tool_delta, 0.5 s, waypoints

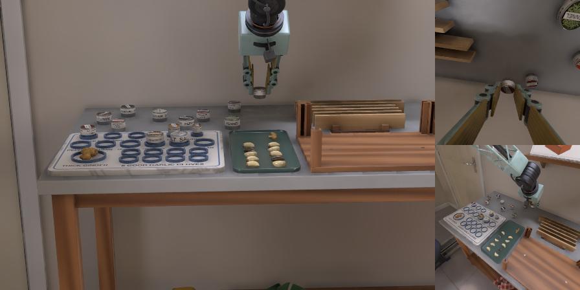R 106 394 1835, 0 76 65, -100 0 -1, 33. Camera 472, 0 29 96, 100 1 0

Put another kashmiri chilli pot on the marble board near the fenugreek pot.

R579640413488501485498
